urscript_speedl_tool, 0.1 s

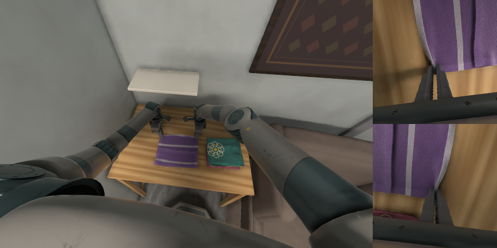R 68 854 496, -5 100 -7, 7 7 99, 5. L -173 855 510, 5 100 -8, -7 -7 -100, 9. Base. Head 14 54. Camera 870, 0 81 58, 100 0 0

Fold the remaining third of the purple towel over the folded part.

speedl(in_tool([0.000, 0.000, 0.000, 0.00, 0.00, 0.00]), a=5) # right
rq_move(255) # right
speedl(in_tool([0.000, 0.000, 0.000, 0.00, 0.00, 0.00]), a=5) # left
rq_move(238) # left
set_base([0.000, 0.000, 0.00])
set_head([0.00, 0.00])
